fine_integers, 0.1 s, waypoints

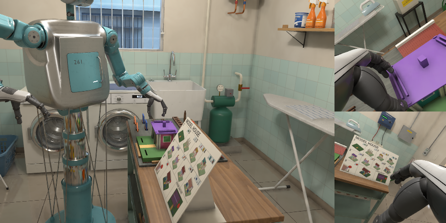R 337 -431 1130, 16 36 -92, 88 38 30, 96, tips 15 -12 123, 21 106 124, 4 106 125. L 346 304 982, 13 -12 -98, -69 -72 0, 62, tips 15 -9 125, 23 -86 126, 6 -86 126. Base. Camera 1279 -980 1450, -53 80 -27, 83 56 4
33693,-43110,113028,-16012,-25569,-6163,9600,1505,-1203,12307,2118,10565,12424,407,10634,12532,34621,30360,98175,28435,-11410,2547,6205,1506,-908,12455,2339,-8641,12583,635,-8584,12559,0,0,0

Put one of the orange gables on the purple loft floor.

33742,-43114,113046,-16016,-25570,-6150,9600,1500,-1198,12309,2123,10560,12426,403,10630,12534,27397,33532,95625,28592,-11471,2062,3267,1504,-2252,12464,2338,-7139,12582,634,-7070,12562,19,2,-6
